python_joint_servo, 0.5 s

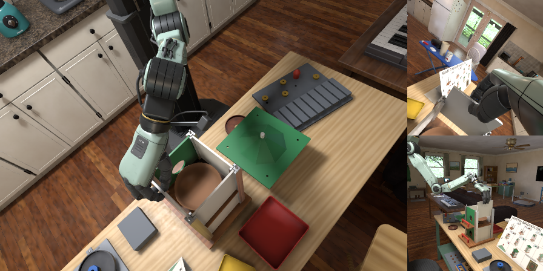R joints 44 28 90 -29 -82 42, 501 -534 384, 6 -14 -99, -1 -99 14, 0, tips 21 46 147, 29 67 150, 5 64 149, -16 66 145. Torso joints 826. Base. Camera 770 -559 915, -43 31 -85, 78 60 -18
arm.servo_j([0.774, 0.485, 1.568, -0.499, -1.431, 0.733])
arm.gripper.move(0.000)
arm.move_thumb(0.021, 0.046, 0.147)
arm.move_index(0.029, 0.067, 0.150)
arm.move_middle(0.005, 0.064, 0.149)
arm.move_ring(-0.016, 0.066, 0.145)
torso.move(0.826)
base.move(0.000, 0.000, 0.000)

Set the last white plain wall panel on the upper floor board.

arm.servo_j([0.775, 0.432, 1.438, -0.519, -1.268, 0.825])
arm.move_thumb(0.022, 0.062, 0.142)
arm.move_index(0.028, 0.057, 0.147)
arm.move_middle(0.005, 0.056, 0.145)
